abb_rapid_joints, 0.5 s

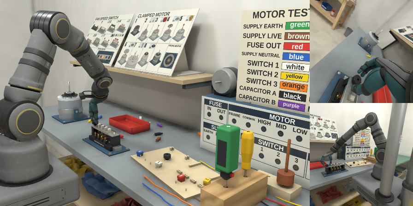R joints -12 21 15 111 46 32 -85, 418 268 90, 0 0 -100, 27 96 0, 32, tips 12 17 105, 20 62 105, 5 62 105. Torso joints 502. Base. Camera -135 -810 442, 61 76 -23, 78 -63 0
MoveAbsJ [-12.3,20.8,14.6,110.7,45.5,32.1,-85.4], vmax, fine, tool0;
g_MoveTo 32.3;
Set_thumb [12.4,16.9,104.7];
Set_index [19.7,61.7,105.3];
Set_middle [5.2,61.9,105.2];
Set_torso [501.6];
Set_base [0.0,0.0,0.0];

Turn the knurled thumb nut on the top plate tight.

MoveAbsJ [-11.9,22.1,15.2,111.0,46.5,30.8,-87.0], vmax, fine, tool0;
g_MoveTo 32.7;
Set_thumb [12.6,17.0,104.7];
Set_index [19.6,61.8,105.3];
Set_middle [4.8,62.1,105.1];
Set_base [0.1,-0.1,0.0];
